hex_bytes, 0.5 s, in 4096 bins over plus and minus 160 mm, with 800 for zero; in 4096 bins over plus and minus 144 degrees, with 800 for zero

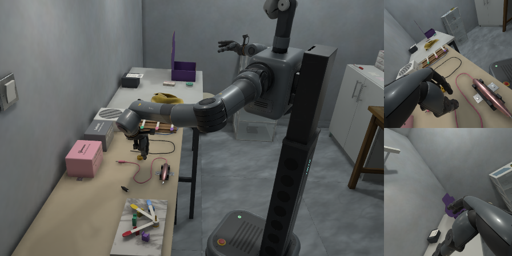R 187 433 1853, -96 26 13, 11 -10 99, 96, tips 17 -13 122, 29 106 123, 6 107 125, -18 107 121. L -168 728 1135, 9 99 -5, -7 -4 -100, 3, tips 25 -30 124, 25 -63 124, 6 -36 73, -12 -33 68. Camera 818, 2 46 89, 100 -5 0

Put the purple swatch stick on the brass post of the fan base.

8008008008008008000008008008008008008008008008008008008008B817F7DA83981A6A4F87800800800800800800800800800800800800
